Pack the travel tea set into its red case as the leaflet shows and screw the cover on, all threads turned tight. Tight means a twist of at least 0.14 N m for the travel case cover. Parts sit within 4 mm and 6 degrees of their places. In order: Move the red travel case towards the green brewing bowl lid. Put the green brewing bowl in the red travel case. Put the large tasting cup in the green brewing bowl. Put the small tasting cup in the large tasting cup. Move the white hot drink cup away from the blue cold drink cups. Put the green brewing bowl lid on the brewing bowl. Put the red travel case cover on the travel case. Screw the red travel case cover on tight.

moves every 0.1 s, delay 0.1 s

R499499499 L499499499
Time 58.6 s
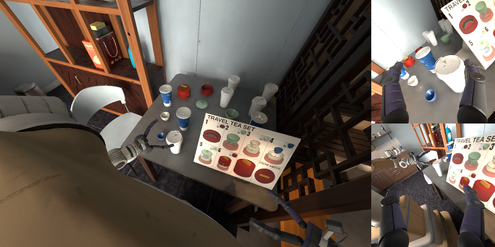C551 R559622267432527568573540556126t500426646i500574647e592597167 L471644350572519567555543428126t500575646i500426647e415602255

R503500494
R508502486
R514505476
R519506468
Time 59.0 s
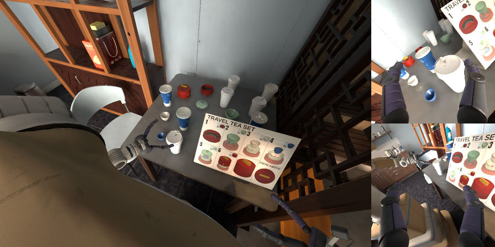C551 R562623262432528568573540556126t500426646i500574647e593595162 L471644350572519567555543428126t500575646i500426647e415602255

R522507463
R524508461 L500499500
R524508462
R522508466
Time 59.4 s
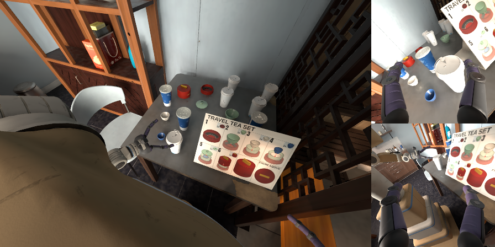C551 R572627246433528568573540556126t500426646i500574647e596586153 L471644350572519567555543428126t500575646i500426647e415602255

R518506471
R513504477
R508503484
R503501494
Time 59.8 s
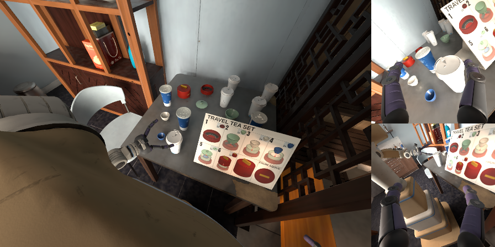C551 R578629236433527569573540556126t500426646i500574647e598580149 L471644350572519567555543428126t500575646i500426647e415602256

L499499500
hold
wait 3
R498498500
hold
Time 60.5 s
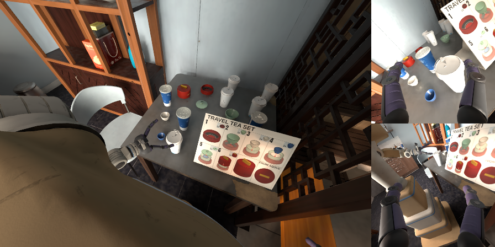C551 R579629236432527568573540556126t500426646i500574647e598580149 L471644350572519567555543428126t500575646i500426647e415602255

hold
hold
L500499500
L503499501501502501500
L507499503504504502500
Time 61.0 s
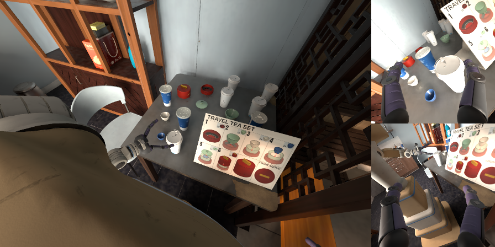C551 R578629236432527568573540556126t500426646i500574647e598580149 L472644350573519566554544428126t500575646i500426647e415602256

L512498506506507504500
L518498508508510506500
L521498509510513508500
L524497511513516510500
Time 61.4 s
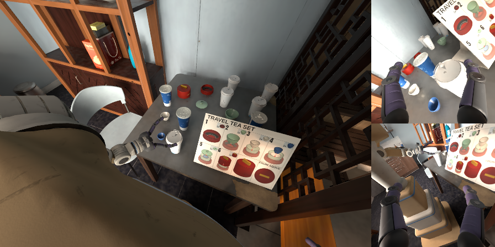C551 R578629236432527568573540556126t500426646i500574647e598580149 L479644353580518558540556428126t500575646i500426647e413603265

L525497513517518512500
L524497514519520514500e495500546
L521496516522522516500e496496550
L518495519526523518500
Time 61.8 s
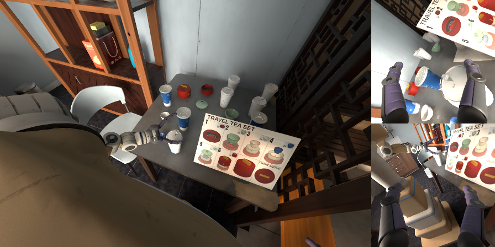C551 R578629236432527568573540556126t500426646i500574647e598580149 L490643358590521539507580440126t500574646i500426647e411603284

L515494522530525520500
L514489524534528522500
L516482522537529521500e502474561
L523475515540531519500e508473555
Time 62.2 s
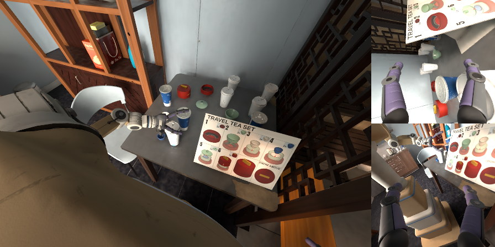C552 R578629236432527568573540556126t500426646i500574647e598580148 L498639367592535516466594491126t500574646i500426647e410595309

L531470504540533516500e512473549
L538466494541535514500e516473545
L539466486541535512500e518474539
L535466482542536511500e518472535
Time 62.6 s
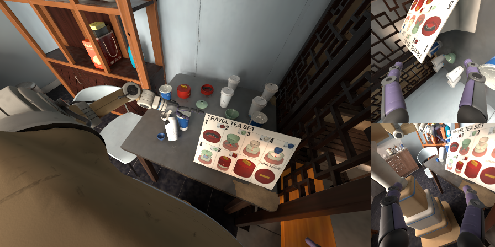C552 R578629236432527568573540556126t500426646i500574647e598580148 L512627366587550497462569562126t500574646i500426647e416584327

L527469482543537510500e518469533
L517473484543537511500e516466530
L507476488543536512500e513464526
L498479493543535512500e510462522
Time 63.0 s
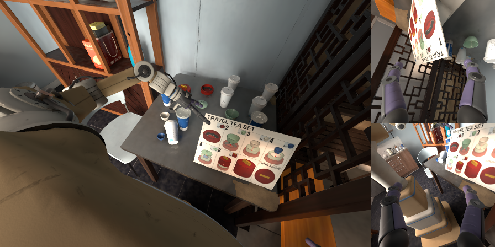C552 R578629235432527568573540556126t500426646i500574647e598580148 L520616359573568492501511599126t500574646i500426647e421570339

R499498499 L491481499542534513500e507461518
L484483503540532514500e504462514
L478484508539532515500e502461511
L474485511536529516500e500465507
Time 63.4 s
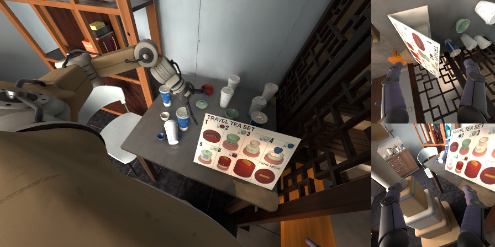C552 R578629235432527568573540556126t500426646i500574647e598580148 L514610361557582506550460577126t500574646i500426647e422553345

L471484513533527517500e498468504
L469484514532526517500e495469501
L468484515529524517500e492471499
L468484514526522517500e493475498
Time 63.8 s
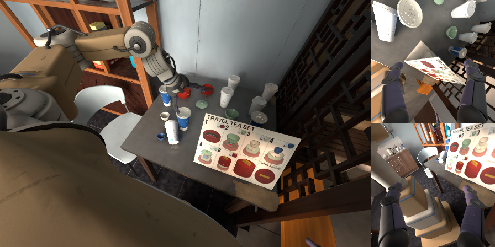C552 R578629235432527568573540556126t500426646i500574647e598580148 L501604368542586527582451529126t500574646i500426647e418540345

L469484513524520517500e494477497
L471485511521517516500e494480496
L472485510519516516500e492484495
L474487508516515515500e493487495
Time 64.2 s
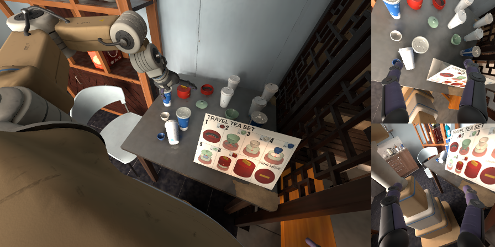C552 R578629235432527568573540556126t500426646i500574647e598580148 L488597374532583545595469491126t500574646i500426647e414532343

L478489506513513513500e493489495
L481490504512511511500e493491495
L483492503510509510500e495493496
L486493502508507508500e495494496
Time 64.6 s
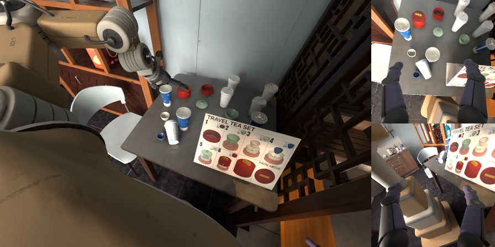C552 R578629236432527568573540556126t500426646i500574647e598580148 L480594376527580554595489470126t500574646i500426647e410529341

L489494501506505507500
L492495500504504505500
L495496500502502503500
hold
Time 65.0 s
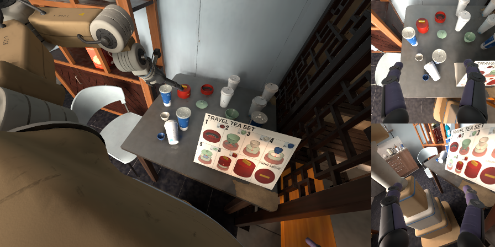C552 R578629236432527568573540556126t500426646i500574647e598580148 L477592377524578558593498464126t500574646i500426647e408528340

hold
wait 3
L499498498
hold
L499498498
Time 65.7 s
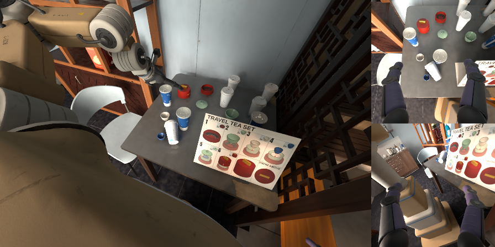C552 R578629236432527568573540556126t500426646i500574647e598580148 L476592377524578558593498464126t500574646i500426647e409527340

hold
hold
B500501499
B500505492
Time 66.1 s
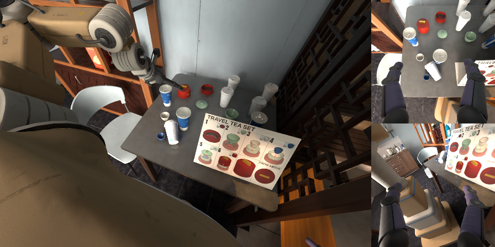C551 R578629236432527568573540556126t500426646i500574647e598580148 L476592377524578558593498464126t500574646i500426647e409527340

B501511480
B502518468
B503525456
B503531445
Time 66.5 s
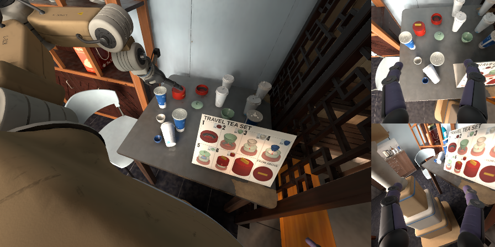C551 R578629236432527568573540556126t500426646i500574647e598580149 L476591377524578558593498464126t500574646i500426647e408527340

B504536436
B505540429
B506542425
B506544421
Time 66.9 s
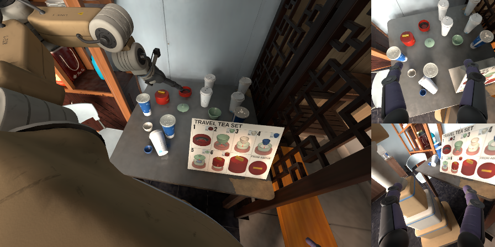C551 R578629236432527568573540556126t500426646i500574647e598580148 L477592377524578558593498464126t500574646i500426647e409527340

B506545419
B506544421
B506543425
B505539431
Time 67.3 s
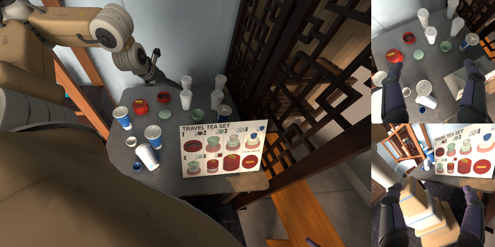C551 R578629236432528568573540556126t500426646i500574647e599580148 L477592377524578558593498464126t500574646i500426647e409527340

B504535438
B503529449
B502523460
B502515472
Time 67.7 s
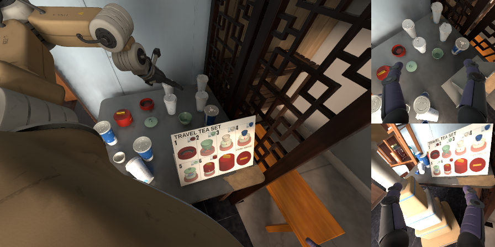C552 R578629235432528568573540556126t500426646i500574647e599580147 L477592376524578558593498464126t500574646i500426647e409527339

B501508485
hold
hold
hold
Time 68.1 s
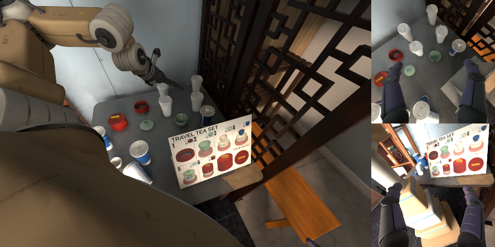C552 R578629235432527568573540556126t500426646i500574647e598580148 L476592376524578558593498464126t500574646i500426647e409527340

hold
hold
R499500500 L499500499
R499503499e500505501 L499503499e501509501
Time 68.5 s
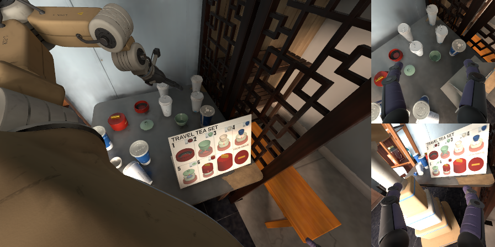C552 R578629236432527568573540556126t500426646i500574647e598580148 L476592377524578558593498464126t500574646i500426647e409527340

R499508499e500511500 L499508499e501517502
R499514499e500516500 L499513499e501523502
R500518499e500520501 L500517499e501527502
R500522499e500523502 L499522499e501529502
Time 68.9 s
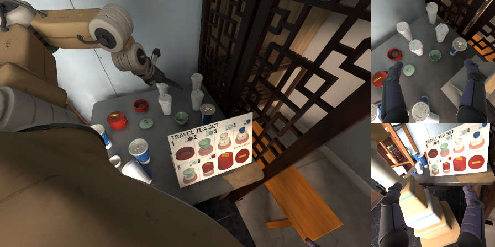C551 R578629235432528568573540556126t500426646i500574647e598580148 L476592376524578558593498464126t500574646i500426647e409531340

R499525499e500524503 L499526499e500530501
R499523499e500523502 L499524499e500527501
R499521499e500522502 L499521499e501524501
R499519499e500520501 L500518499e501520501
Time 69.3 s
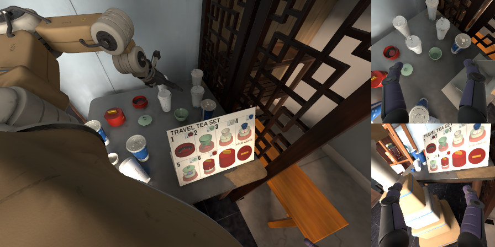C552 R578631235432527568573540556126t500426646i500574647e598581149 L476594376524578558593498464126t500574646i500426647e409533340

R499518499e500520500 L500517499e501519501
R500518499e501521500 L500518499e501520500
R500520499e501522501 L499520499e500521500
R499522500e500523501 L499522499e500522500
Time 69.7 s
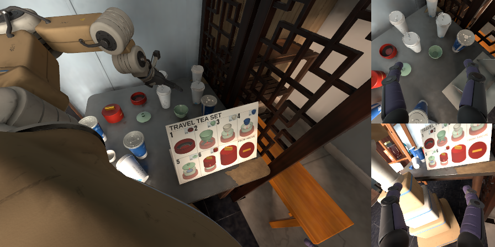C552 R578631235432527568573540556126t500426646i500574647e597581148 L476593376524578558593498464126t500574646i500426647e408533340

R499522500e500523501 L499521499e501522501
R499520499e500522500 L499520499e501522501
R500519499e500521500 L500520499e501521501
R500521499e500522501 L500521499e501521501
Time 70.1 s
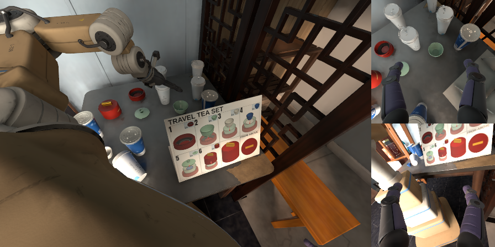C552 R577631235432527568573540556126t500426646i500574647e597581148 L476593376524578558593498464126t500574646i500426647e408533340

R500520499e500522501 L499519500e501521501
R499518499e500520500 L499518500e500520501
R499518499e500520500 L499519499e501520501
R499519500e501520501 L499519499e501520501
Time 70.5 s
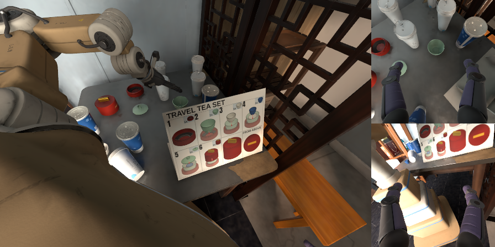C552 R577631234432527568573540556126t500426646i500574647e597581148 L475593375524578558593498464126t500574646i500426647e408533340

R499520500e501521501 L499520499e501520501
R500519499e500521500 L500519499e501519501
R500520499e500522500 L500520499e501521501
R499520499e500522501 L499520499e501522501
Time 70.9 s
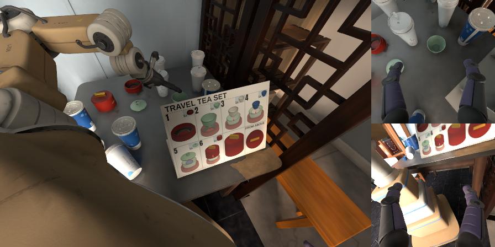C552 R577631234432527568573540556126t500426646i500574647e596581147 L475593375524578558593498464126t500574646i500426647e407532339

R499518499e500521500 L499518499e501520501
R499514500e500519498 L499513499e501518501
R500509500e500514498 L500509499e501513501
R500504499e500507500
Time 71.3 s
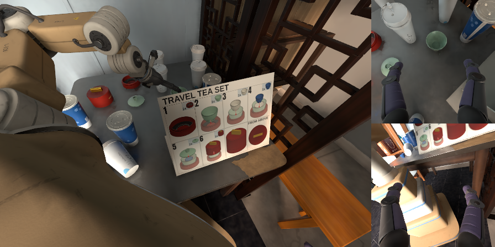C552 R576629233432528568573540556126t500426646i500574647e596581146 L474591374524578558593498464126t500574646i500426647e407532339

hold
hold
L499500499
hold
hold
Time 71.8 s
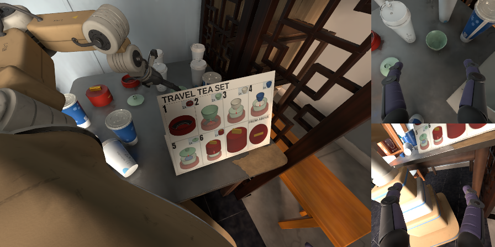C552 R576629233432527568573540556126t500426646i500574647e595581146 L474592374524578558593498464126t500574646i500426647e407532339

L491499504499499500500
L481500510498498500500
L469501517497496501500
L461502523497494501500
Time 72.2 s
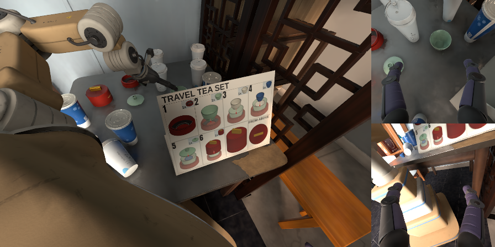C552 R576629233432527568573540556126t500426646i500574647e595581146 L467592378521580557594498467126t500574646i500426647e401534335

L456503528497493501500
L455503530497493501500
L456503531497492501500
L457503532498491501500
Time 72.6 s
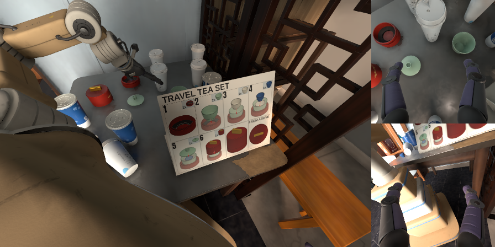C552 R576629233432527568573540556126t500426646i500574647e596581146 L449594391515583554597498477126t500574646i500426647e393537328

L459503534500491501500
L459503536500490501500
L461503537501489501500
L463504537502489501500
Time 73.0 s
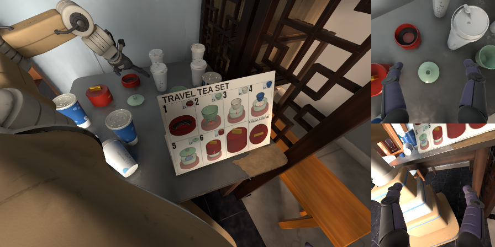C552 R576629233432528568573540556126t500426646i500574647e596581146 L431596406506584554600498491126t500574646i500426647e393538328

L466504539503489501500
L469503541503489501500
Re500500500 L475504545505488502500e525493521
L482506549507488502500
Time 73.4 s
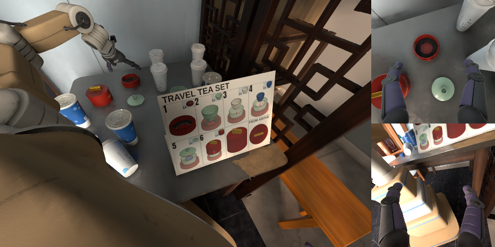C552 R576629233432528568573540556126t500426646i500574647e596581146 L418599424497582557600499507126t500574646i500426647e401536335

L489512543508490502500
L494525532507492502500
L497530519505495501500
L500528507
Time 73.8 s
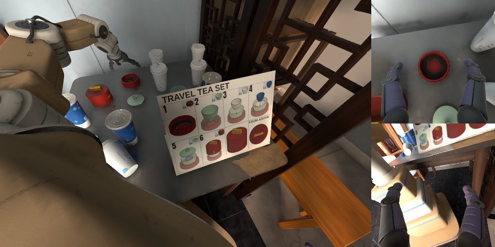C552 R576629233432528568573540556126t500426646i500574647e596581145 L413608439488578562598500519126t500574646i500426647e413539342

L501519501502499500500
L502508499
hold
hold
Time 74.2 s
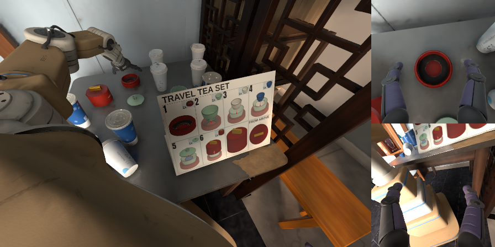C552 R576629233432528568573540556126t500426646i500574647e596581145 L413613439488577563598500520126t500574646i500426647e415542343

hold
hold
L501498499
L502498499
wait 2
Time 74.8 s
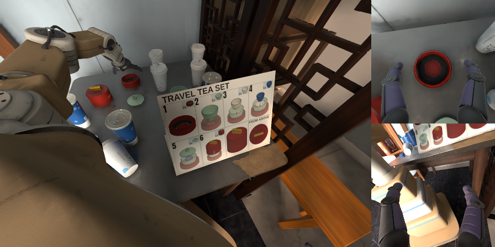C552 R576629233432528568573540556126t500426646i500574647e596581145 L414613440488577563598500520126t500574646i500426647e415542343

hold
L500507498t500498501i500503501
L499516498t500493503i500511504
L499520498t500496501i500506502
L499519498t500491503i500514504
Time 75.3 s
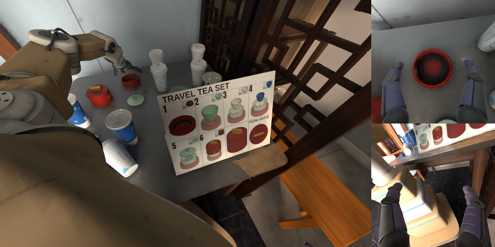C552 R576629233432528568573540556126t500426646i500574647e596581145 L414618439487577563598500520123t500571648i500431649e416545343

L499516498t500486503i500521504
L499514498t500504498i500493497
L500512498
L501512498t500511496i500484495
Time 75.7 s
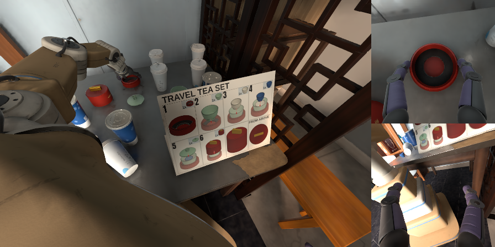C552 R576629233432527568573540556126t500426646i500574647e596581146 L413625439487577563598500520112t500566649i500437650e419549344

L499505499t500504498i500493497
Li500498499
Li500501500
hold
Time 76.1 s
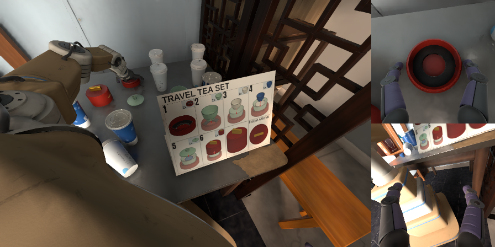C552 R576629233432528568573540556126t500426646i500574647e596581145 L413628439488577563598500520126t500573646i500427646e419550344

Lt500494500i500506500
hold
Lt500495500i500505500
Lt500497500i500505500
Lt500497500i500505500
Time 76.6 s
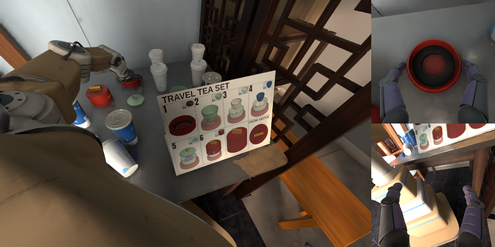C552 R576629233432528568573540556126t500426646i500574647e596581145 L413628439488577563598500520116t500566646i500434647e419550344

Lt500497500i500505500
Lt500497500i500505500
Lt500497500i500505500
Lt500498501i500506501
Lt500488503i500519502
Lt500478503i500533501
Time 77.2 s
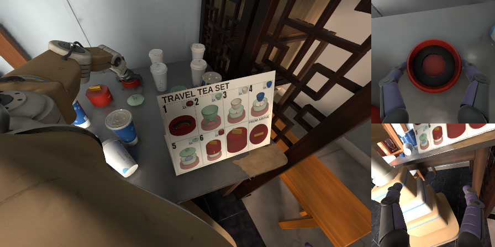C552 R576629233432528568573540556126t500426646i500574647e596581145 L413628439488577563598500520107t500564646i500440647e419550344

Lt500475502i500537499
L500497499t500474501i500538498
L500487499t500474501
L501474499500500501500i500538498
L503461498500501501500
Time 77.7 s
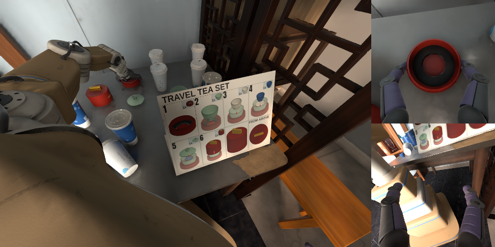C552 R576629233432528568573540556126t500426646i500574647e596581145 L413625439488577563598500519104t500562647i500441647e417547343

L506452497500503500500
L511449496501505500500
L517449496501508501500
L523451496502510501500
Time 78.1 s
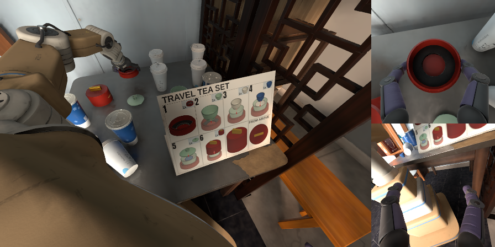C552 R576629233432527568573540556126t500426646i500574647e596581145 L417606438490576565599501514104t500562647i500441647e410538341

L526454495502512501500
L530457491502513501500
L535461488502514501500
L539469484502514501500
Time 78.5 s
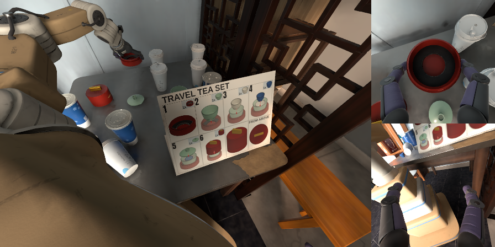C552 R576629233432527568573540556126t500426646i500574647e596581145 L429588436501574568600502496104t500562647i500441647e406533338

L542477480501514500500
L545485475501515500500
L545492473500514500500
L544496472500514499500e500497500
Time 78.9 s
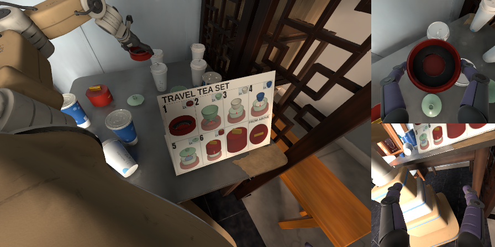C552 R576629233432528568573540556126t500426646i500574647e596581145 L447580427514572568597504476104t500562647i500441647e404532337

L544499471500514499500e500498500
L544501469500513499500e502498501
L543503468500512500500
L542505466499512500500
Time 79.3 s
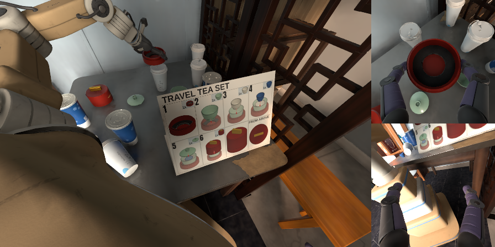C552 R576629233432528568573540556126t500426646i500574647e596581145 L466580415527572564591503458104t500562647i500441647e405531337

L539509465498511500500
L536512464497510500500
L533514464497508500500
L528515465496507500500
